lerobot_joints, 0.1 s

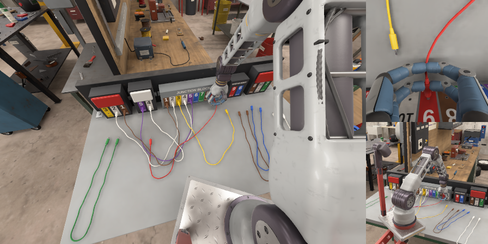R joints -16 48 97 0 36 -99, 811 167 34, 0 0 -100, -44 90 0, 0, tips 18 -7 130, 18 5 130, -18 11 128, -18 -10 129. Torso joints 484. Base. Head 16 55. Camera 242 210 594, 55 16 -82, 28 -96 0
{"j1.pos": -16.5, "j2.pos": 47.9, "j3.pos": 96.6, "j4.pos": -0.4, "j5.pos": 35.8, "j6.pos": -99.5, "grip.pos": 0, "thumb_x.pos": 18.3, "thumb_y.pos": -6.8, "thumb_z.pos": 129.6, "index_x.pos": 18.4, "index_y.pos": 4.7, "index_z.pos": 129.7, "middle_x.pos": -18.4, "middle_y.pos": 10.6, "middle_z.pos": 128.4, "ring_x.pos": -18.4, "ring_y.pos": -10.4, "ring_z.pos": 128.7, "t1.pos": 483.9, "forward.pos": 0.0, "left.pos": 0.0, "turn_left.pos": 0.0, "pan.pos": 16.2, "tilt.pos": 55.1}

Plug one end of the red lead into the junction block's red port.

{"j1.pos": -16.5, "j2.pos": 48.2, "j3.pos": 95.8, "j4.pos": -0.3, "j5.pos": 36.1, "j6.pos": -99.4, "grip.pos": 0, "thumb_x.pos": 18.5, "thumb_y.pos": 10.6, "thumb_z.pos": 115.8, "index_x.pos": 18.4, "index_y.pos": -22.2, "index_z.pos": 107.0, "middle_x.pos": -18.4, "middle_y.pos": -14.5, "middle_z.pos": 109.5, "ring_x.pos": -18.4, "ring_y.pos": 15.2, "ring_z.pos": 109.0, "t1.pos": 483.8, "forward.pos": -0.1, "left.pos": -0.1, "turn_left.pos": 0.0, "pan.pos": 16.1, "tilt.pos": 55.1}
